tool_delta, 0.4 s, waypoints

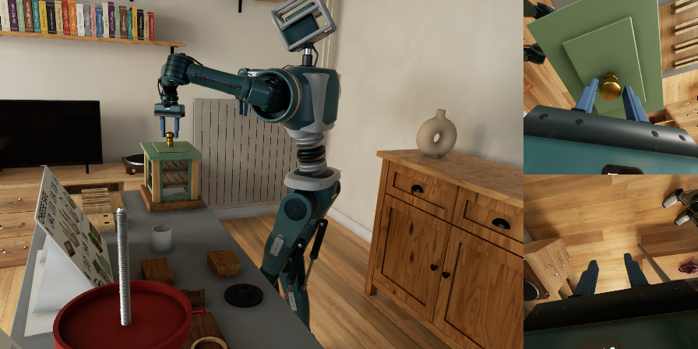R -86 295 2253, 0 100 0, 46 0 -89, 44. L -351 315 1631, 0 100 0, -99 0 15, 43. Base. Camera 593, 2 27 96, 100 -6 0

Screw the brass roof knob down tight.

R500500500500500500500 L499500500499500510457 B500500500
